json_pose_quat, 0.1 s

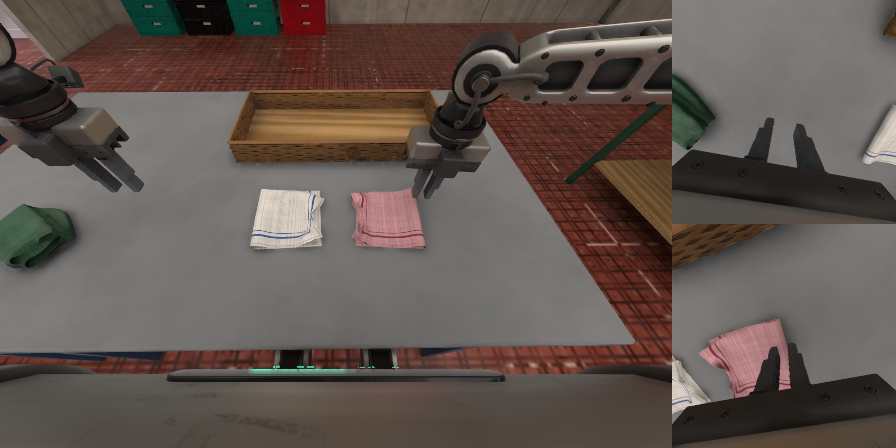R 408 -168 848, 0 3 -100, -6 -100 -3, 13. L 385 367 892, 0 0 -100, 2 -100 0, 29. Base. Head 0 56. Camera 111 0 1173, 56 0 -83, 0 -100 0
{"right": {"position": [0.408, -0.168, 0.848], "rotation": [0.015, -0.999, 0.030, 0.001], "gripper": 0.013}, "left": {"position": [0.385, 0.367, 0.892], "rotation": [0.000, -1.000, -0.009, 0.001], "gripper": 0.029}, "base": [0.000, 0.000, 0.000], "head": [0.000, 0.977]}

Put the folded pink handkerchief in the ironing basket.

{"right": {"position": [0.408, -0.166, 0.844], "rotation": [0.014, -1.000, 0.023, 0.001], "gripper": 0.032}, "left": {"position": [0.385, 0.366, 0.892]}, "head": [0.000, 0.975]}
